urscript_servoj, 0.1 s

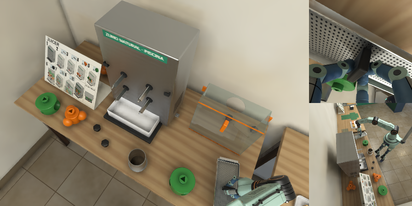R joints 58 61 46 26 90 126, 360 -467 97, 8 45 -89, -98 18 0, 6, tips 0 -18 146, 7 6 143, -3 6 145. Torso joints 198. Base. Camera 156 -135 1095, 53 4 -84, 10 -100 2
servoj([1.0054, 1.0640, 0.7980, 0.4609, 1.5664, 2.2027])
rq_move(244)
set_thumb([0.000, -0.018, 0.146])
set_index([0.007, 0.006, 0.143])
set_middle([-0.003, 0.006, 0.145])
set_torso([0.198])
set_base([0.000, 0.000, 0.0000])

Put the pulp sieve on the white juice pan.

servoj([0.9574, 1.0632, 0.7658, 0.4187, 1.6231, 2.1083])
rq_move(219)
set_thumb([0.000, 0.010, 0.129])
set_index([-0.017, -0.010, 0.122])
set_middle([0.018, -0.016, 0.123])
